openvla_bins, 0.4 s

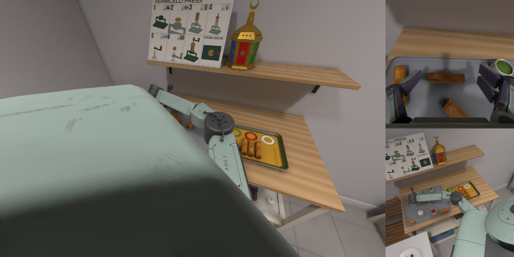R -98 -158 842, 33 3 94, 93 18 -33, 114. Base. Head 58 42. Camera 514, 0 -74 -67

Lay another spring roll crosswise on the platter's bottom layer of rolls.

125 127 132 128 130 130 243 128 128 128 128 128
